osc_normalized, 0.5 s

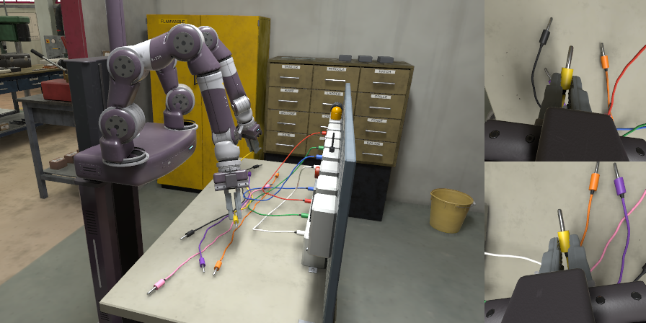R 391 -183 106, 24 -33 -91, -92 -37 -11, 13. L 314 367 121, 19 37 -91, 92 -39 4, 13. Base. Camera 634 -1025 591, -24 91 -35, 96 27 2

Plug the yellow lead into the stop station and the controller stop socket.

[0.084, -0.069, 0.001, 0.086, 0.110, 0.356, 1.00, 0.166, -0.671, 0.130, -0.048, -0.094, -0.339, 1.00, 0.000, 0.000, 0.000]
